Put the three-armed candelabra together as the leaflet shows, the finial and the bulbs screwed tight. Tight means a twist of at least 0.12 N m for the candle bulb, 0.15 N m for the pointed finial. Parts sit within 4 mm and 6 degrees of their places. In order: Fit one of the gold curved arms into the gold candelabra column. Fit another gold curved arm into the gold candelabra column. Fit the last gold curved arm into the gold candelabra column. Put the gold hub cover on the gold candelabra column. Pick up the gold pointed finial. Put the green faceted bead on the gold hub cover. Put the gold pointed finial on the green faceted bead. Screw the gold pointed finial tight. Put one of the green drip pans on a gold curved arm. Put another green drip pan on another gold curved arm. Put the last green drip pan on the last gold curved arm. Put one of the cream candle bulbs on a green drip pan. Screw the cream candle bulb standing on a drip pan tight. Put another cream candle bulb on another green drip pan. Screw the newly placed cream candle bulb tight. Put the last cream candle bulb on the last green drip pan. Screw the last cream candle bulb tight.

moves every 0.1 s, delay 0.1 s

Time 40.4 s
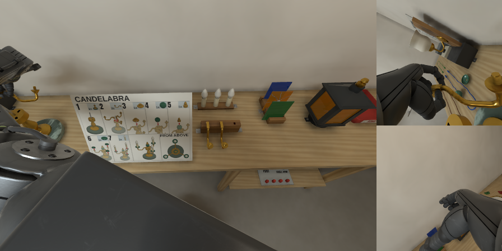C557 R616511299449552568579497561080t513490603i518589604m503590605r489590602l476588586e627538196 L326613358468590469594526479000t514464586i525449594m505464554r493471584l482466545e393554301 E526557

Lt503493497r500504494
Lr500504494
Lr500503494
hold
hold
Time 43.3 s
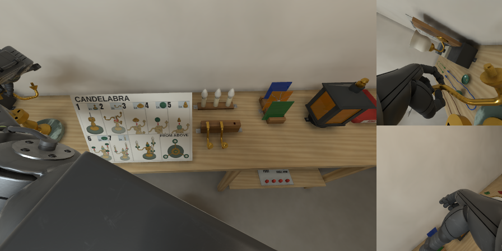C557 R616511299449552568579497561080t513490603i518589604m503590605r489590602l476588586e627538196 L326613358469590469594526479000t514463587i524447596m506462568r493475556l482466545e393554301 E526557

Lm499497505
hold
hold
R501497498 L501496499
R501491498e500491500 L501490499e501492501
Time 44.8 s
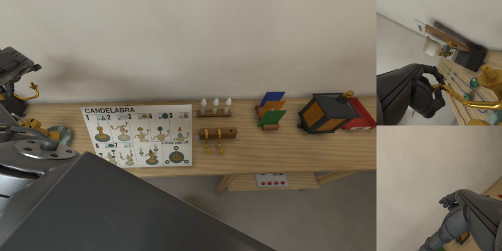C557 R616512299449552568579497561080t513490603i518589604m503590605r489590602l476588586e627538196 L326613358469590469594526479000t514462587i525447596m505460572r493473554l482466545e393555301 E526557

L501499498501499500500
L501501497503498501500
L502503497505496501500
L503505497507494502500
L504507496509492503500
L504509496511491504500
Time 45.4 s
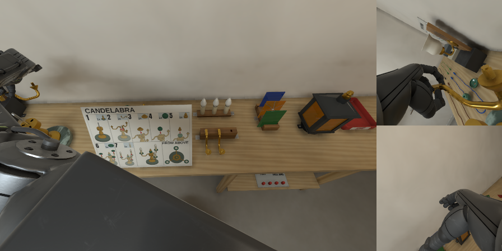C557 R616512299449552568579497561080t513490603i518589604m503590605r489590602l476588586e627538196 L326614358468590471595528483000t514462587i525447596m505460573r493473554l482466545e393555301 E526557

L505510496512490504500
L505511496512490505500
L505511495511489505500
L505511495511489506500
L505511496511489506500
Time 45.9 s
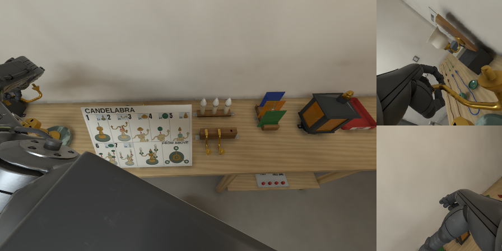C557 R616512299449552568579497561080t513490603i518589604m503590605r489590602l476588586e627538196 L328619357466592480594534500000t514462587i525447596m505460573r493473554l482466545e394557301 E526557

L505512496511490507500
L505512496511490507500
L505511496511490508500
L506511496510490508500
L506511496510490508500
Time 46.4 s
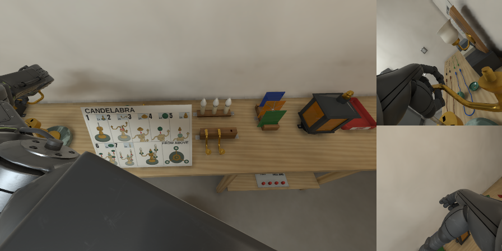C557 R616512299449552568579497561080t513490603i518589604m503590605r489590602l476588586e627538196 L330625356459591490588542521000t514462587i525447596m505460573r493473554l482466545e395562302 E526557

L505510496508491507500
L504508497507492507500
L504507497505494505500
L503505498504495504500
hold
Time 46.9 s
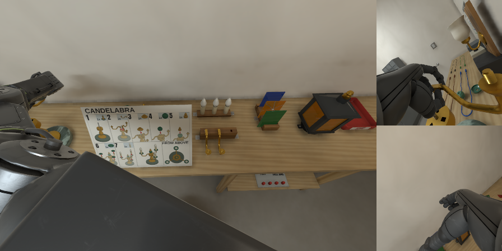C557 R616512299449552568579497561080t513490603i518589604m503590605r489590602l476588586e627538196 L331628355452587494581547535000t514462587i525447596m505459573r493473554l482466545e399568304 E526557

hold
hold
L500498498501500500500
hold
hold
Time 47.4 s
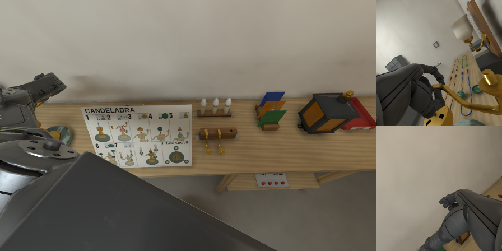C557 R616512299449552568579497561080t513490603i518589604m503590605r489590602l476588586e627538196 L331630355450586494578548539000t514462587i525447596m505459573r493473554l482466545e400569305 E526557

hold
L503500497501499501500
L505502496502498501500
L508505494503496501500e500498503
L510507493504495501500e501496505
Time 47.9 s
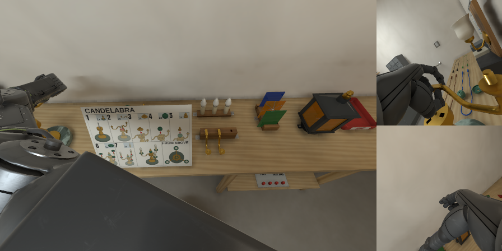C557 R616512299449552568579497561080t513490603i518589604m503590605r489590602l476588586e627538196 L332630355449586495577549541000t514462587i525447596m505459573r493473554l482466545e399569304 E526557

L510509492504494501500e503498506
L509511493503494501500
L507513494
L505513496
L502509497501499500500
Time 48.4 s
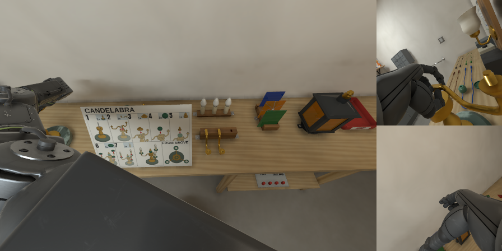C557 R616512299449552568579497561080t513490603i518589604m503590605r489590602l476588586e627538196 L335635352448585495574548548000t514462587i525447596m505459573r493473554l482466545e401569306 E526557

Lm500502501r499498498
Lm500504500
hold
Lm500503500r500498498
Lm499501502
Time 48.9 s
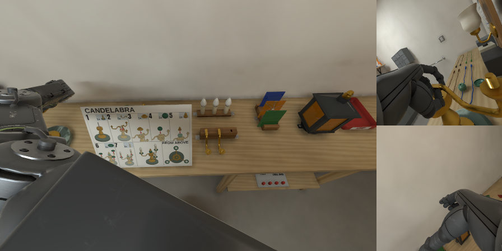C557 R616512299449552568579497561080t513490603i518589604m503590605r489590602l476588586e627538196 L336637352448585495573548548000t514462587i525447596m505463572r492471552l482466545e402571307 E526557

L501499499501500500500m499499504
L501499499503500500500
L501499499504499500500
L500500499506499500500
L500501499506499499500
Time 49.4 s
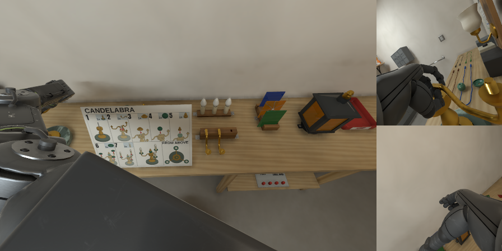C557 R616512299449552568579497561080t513490603i518589604m503590605r489590602l476588586e627538196 L336637352448585497573546550000t513462587i525447596m505464574r492470550l482466545e402571306 E526557

L500502499505499499500
L501503499504499499500
L501504499
L501505499502500500500
L500506499502500500500
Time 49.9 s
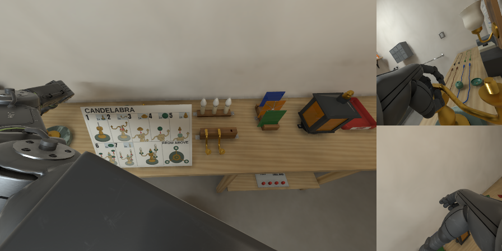C557 R616512299449552568579497561080t513490603i518589604m503590605r489590602l476588586e627538196 L336639353449586501573543553000t513462587i525447596m505464574r492470550l482466545e401571306 E526557

L500507499503500499500m500497505r500499499
L500508499m500496505
L500509499m500496505
L500510499502501499500t502498499i495510495m500496505
L500508498m499496505
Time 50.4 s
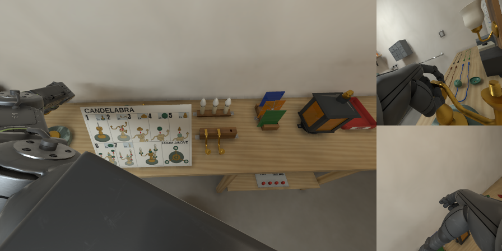C557 R616512299449552568579497561080t513490603i518589604m503590605r489590602l476588586e627538196 L336641353449586503573541555000t516459585i526445597m505461577r492469550l482466545e402573306 E526557

L500505497t501500501m499498504
L500500497502500500500m500502501
Lm500504500
L499500499t502497499i498504498m501504500
Lt502497498m501504500
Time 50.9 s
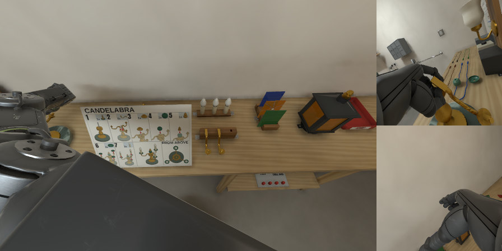C557 R616512299449552568579497561080t513490603i518589604m503590605r489590602l476588586e627538196 L336642353449586505573540555000t516461586i522453593m505463579r492469550l482466545e403574307 E526557

Lt501498499i498504498m501502501
Li498505497m500500502
Lm500498504
L500502499500500500500m499496505
Lm499495505
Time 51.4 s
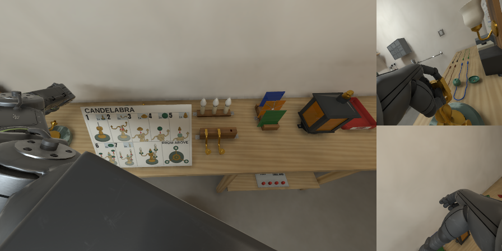C557 R616512299449552568579497561080t513490603i518589604m503590605r489590602l476588586e627538196 L336642353449586505573540555000t516461586i522453593m506464581r492469550l482466545e402573306 E526557

Lm498495505
Li497504497m499495505
R498499499
Lm499498503
Lm500500502
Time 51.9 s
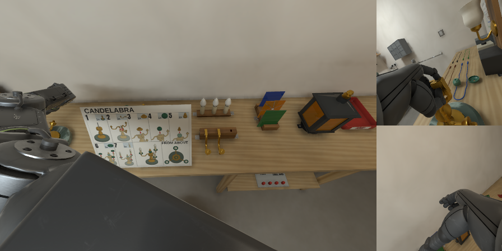C557 R616512299449552568579498561080t513490603i518589604m503590605r489590602l476588586e626538196 L336642353449586504573541555000t516461586i521453593m504460583r492469550l482466545e402574306 E526557

L499502498m500502501
Lm500503501
Lm500503500
Lm500503501
Lm500501502
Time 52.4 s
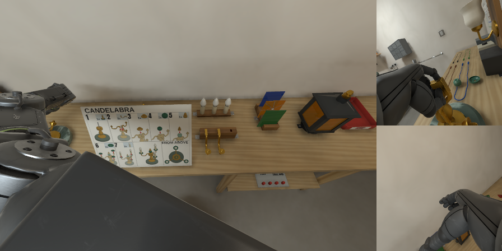C557 R616512299449552568579497561080t513490603i518589604m503590605r489590602l476588586e627538196 L336642353449586504573541555000t516461586i521453593m505463584r492469550l482466545e402574307 E526557

L501503502500501499500m500500503
L503503504500503499500m500498504
L505503506501504499500m499497504
L506503506501504500500m499497504
L507503507501504500500
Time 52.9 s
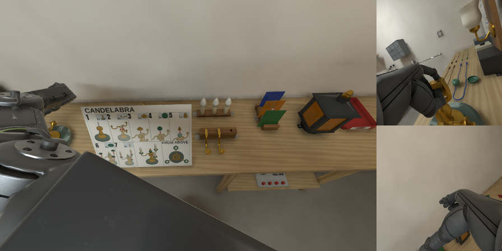C557 R616512299449552568579497561080t513490603i518589604m503590605r489590602l476588586e627538196 L336642354449586505574541553000t516461586i521453593m504461587r492469550l482466545e402573307 E526557

L507503507500504500500
L508502508500505499500m500501500
L508502508500505499500
L507500507501506500500
L506498506501506500500
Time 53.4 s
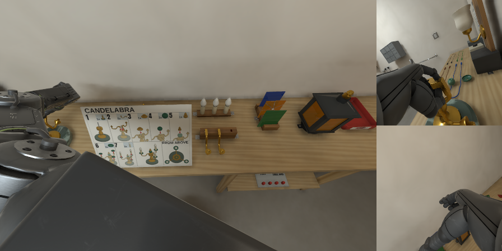C557 R616512299449552568579497561080t513490603i518589604m503590605r489590602l476588586e627538196 L340642357450586508578540548000t516461587i521453593m503459589r492469550l482466545e402572306 E526557

L505496506501508500500
L503496506500510500500
L503496507500512500500
L501496507500513500500
L501496507500513500500
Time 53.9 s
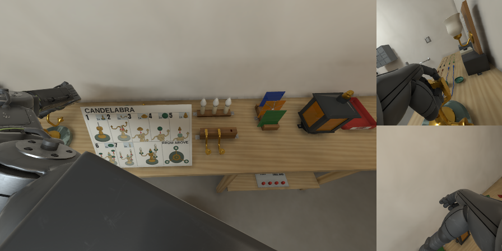C557 R616512299449552568579497561080t513490603i518589604m503590605r489590602l476588586e627538196 L342641360451586515583540538000t516460586i521453593m504459589r492469550l482466545e400569305 E526557

L500496507500513500500
L500495507500513500500
L501495507500514500500
L501495507501514500500
L501496508501514500500
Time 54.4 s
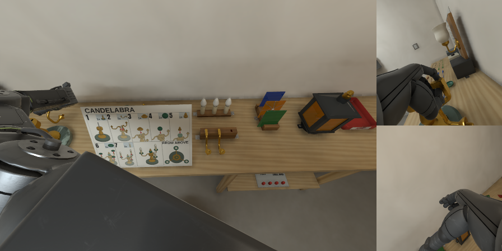C557 R616512299449552568579497561080t513490603i518589604m503590605r489590602l476588586e627538196 L342640364455586524589541522000t516461586i521453593m504459589r492469550l482466545e396565302 E526557

L500496508500514499500
L500496508500514499500
L500495507500513500500
L500495506500513500500
L501496506500512500500
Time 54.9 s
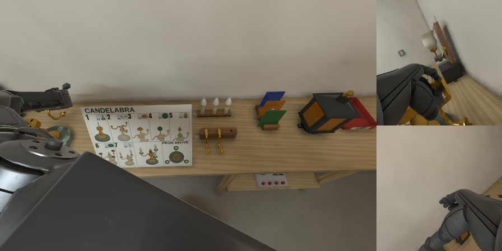C557 R616512299449552568579497561080t513490603i518589604m503590605r489590602l476588586e627538196 L342639368460586532591540504000t516461586i521453593m504459589r492469550l482466545e394562300 E526557

L500496505500511500500
L500497504501508500500
L500497503501506500500
hold
L501498500500502500500
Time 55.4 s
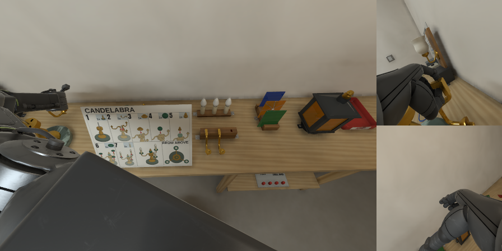C557 R616512299449552568579497561080t513490603i518589604m503590605r489590602l476588586e627538196 L342638370465586536591540493000t516461586i521453593m504459589r492469550l482466545e393560299 E526557

hold
hold
hold
hold
hold
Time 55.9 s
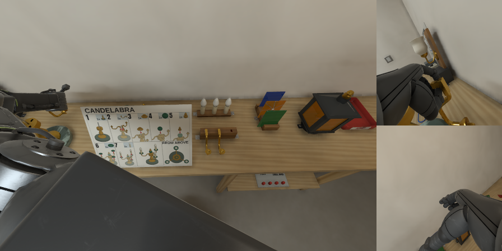C557 R616512299449552568579497561080t513490603i518589604m503590605r489590602l476588586e627538196 L342638371465586537591540492000t516461586i521453593m504459589r492469550l482466545e393560299 E526557

hold
hold
hold
hold
Le498504496
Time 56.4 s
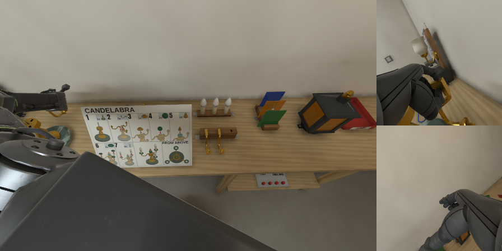C557 R616512299449552568579497561080t513490603i518589604m503590605r489590602l476588586e627538196 L342638371465586537591540492000t516461586i521453593m504459589r492469550l482466545e393560299 E526557

hold
Le497507492
Le497508490
Le496512488
Le496515486
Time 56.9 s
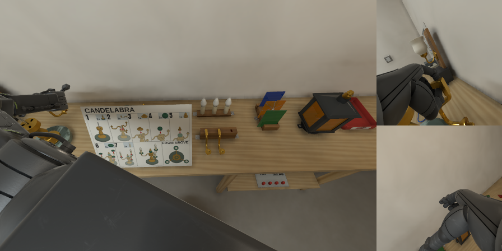C557 R616512299449552568579497561080t513490603i518589604m503590605r489590602l476588586e627538196 L342638371465586537591540492000t516461586i521453593m504459589r492469550l482466545e392561297 E526557

L500498499e497518484
Le498523481
L500498499501500500500e500529479
Le503535477
L498497498e507540477
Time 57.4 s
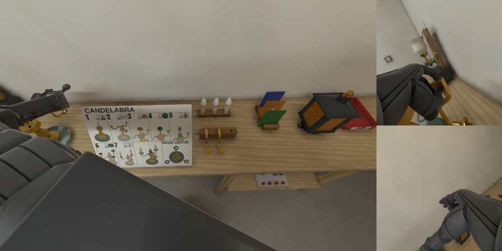C557 R616512299449552568579497561080t513490603i518589604m503590605r489590602l476588586e627538196 L343639371466587536591540491000t516461586i521453593m504459589r492469550l482466545e391569291 E526557

Le513545479
Le519547482
Le524547487
Le530546492
Le534544498
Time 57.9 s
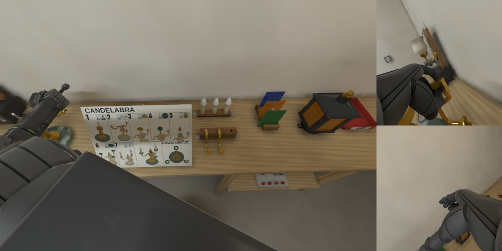C557 R616512299449552568579497561080t513490603i518589604m503590605r489590602l476588586e627538196 L342638371466587537591539491000t516461586i521454593m504459589r492469550l482466545e396586283 E526557

Le536539503
hold
hold
hold
hold
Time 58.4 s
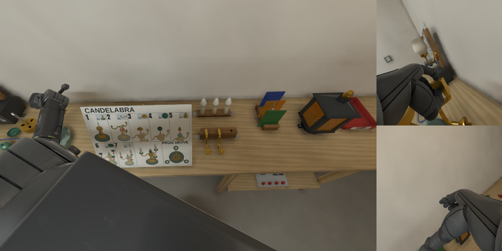C557 R616512299449552568579497561080t513490603i518589604m503590605r489590602l476588586e627538196 L342638371466586537591540491000t516461586i521454593m504459589r492469550l482466545e407599283 E526557

hold
hold
hold
hold
hold
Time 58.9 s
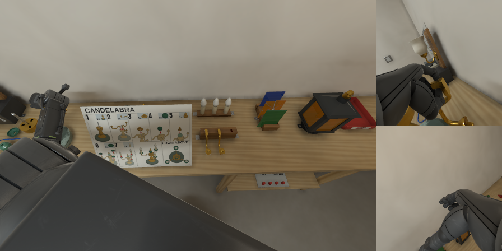C557 R616512299449552568579497561080t513490603i518589604m503590605r489590602l476588586e627538196 L342638371465586537591540492000t516461586i521454593m504459589r492469550l482466545e407600283 E526557

hold
L501499499500501500500
L502500499500503500500
L504500499500506500500
L506501500500508500500
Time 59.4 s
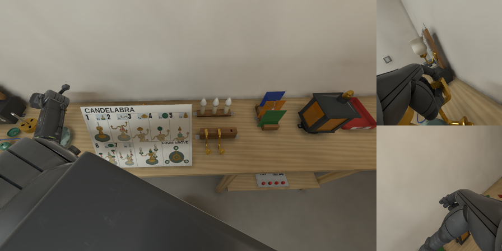C557 R616512299449552568579497561080t513490603i518589604m503590605r489590602l476588586e627538196 L343638371466586538591540490000t516461586i521454593m504459589r492469550l482466545e407600283 E526557

L508501500500510500500
L509502501500512500500
L510502501501513500500
L510503501501513500500
L510503501500513500500
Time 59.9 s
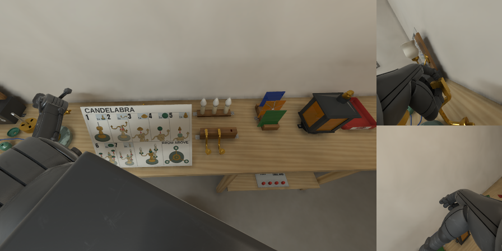C557 R616512299449552568579497561080t513490603i518589604m503590605r489590602l476588586e627538196 L346639372471586542589540478000t516461586i521454593m504459589r492469550l482466545e406600278 E526557

L510503501500513500500
L510503501500514500500
L510503501500514500500
L510503501500514500500
L510503501500514500500
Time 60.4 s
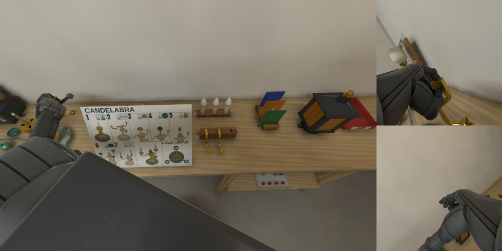C557 R616512299449552568579497561080t513490603i518589604m503590605r489590602l476588586e627538196 L350641373479586546583541462000t516461587i521454593m504459589r492469550l482466545e403599274 E526557

L511504500500514499500
L511505499500514499500
L512506497501513500500
L513507496501513500500
L513509494500512500500
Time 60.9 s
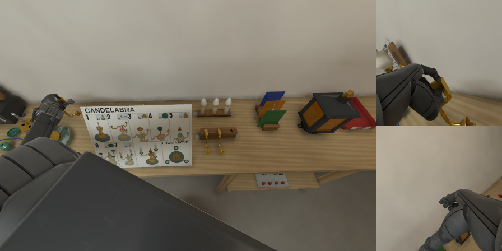C557 R616512299449552568579497561080t513490603i518589604m503590605r489590602l476588586e627538196 L354643374488586549574540447000t516461586i521454593m504459589r492469550l482466545e400595271 E526557

L513509494500512500500
L512509494500511499500
L512509494500511500500
L512509494500511500500
L513509493500511500500
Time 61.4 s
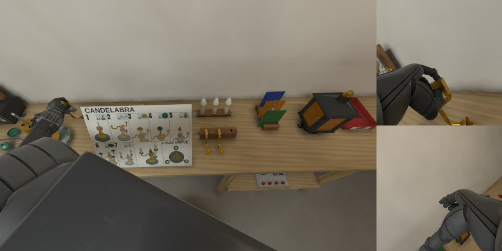C557 R616512299449552568579497561080t513490603i518589604m503590605r489590602l476588586e627538196 L360647372497586551565540435000t516461587i521454593m504459589r492469550l482466545e398594268 E526557

L513509493500511500500
L512509493500511499500
L512509493500510499500
L510508494500510499500
L509506495500508500500
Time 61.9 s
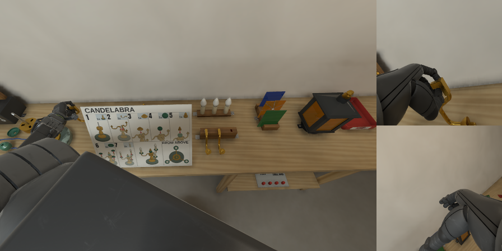C557 R616512299449552568579497561080t513490603i518589604m503590605r489590602l476588586e627538196 L366652370505586550553540426000t516461587i521454593m504459589r492469550l482466545e396592267 E526557

L507504497500506500500
L504502497
L502501498
hold
hold
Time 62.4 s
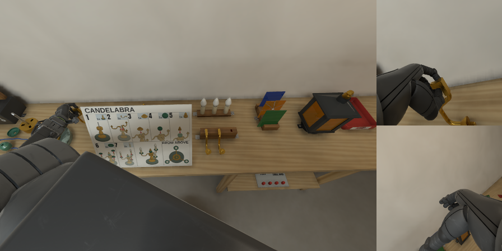C557 R616512299449552568579497561080t513490603i518589604m503590605r489590602l476588586e627538196 L368654369508586550548540422000t516461587i521454593m504459589r492469550l482466545e395591267 E526557

hold
hold
hold
hold
hold
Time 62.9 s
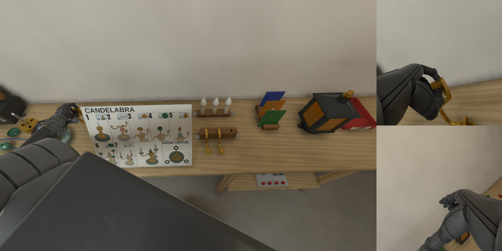C557 R616512299449552568579497561080t513490603i518589604m503590605r489590602l476588586e627538196 L368654369508586550548540422000t516461587i521454593m504459589r492469550l482466545e395591267 E526557

L500501498
L500504498
L500507497
L500507497
L500506495
